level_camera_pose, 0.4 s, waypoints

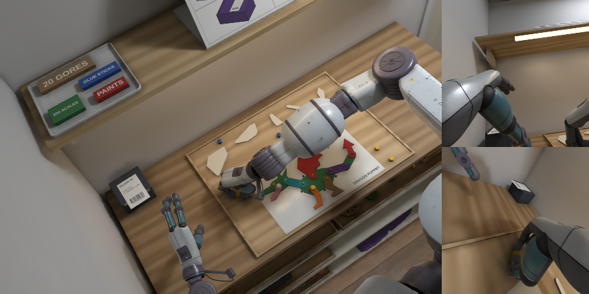R -159 1390 722, -1 100 0, -95 -1 32, 3, tips 24 40 133, 27 73 135, 9 54 87. L -298 1231 583, -9 40 91, 42 85 -33, 119, tips 22 14 152, 30 -130 154, 6 -130 154. Base. Camera 1402, -13 83 55, 99 16 0
R460848430499600500405499532003t500500500i500500500m500500500 L425808396491540591542585467119t500500500i500500500m500500500 B500500500

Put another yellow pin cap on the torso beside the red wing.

R468838432499600500404499529000t500502499i500498499m500500499 L426808396
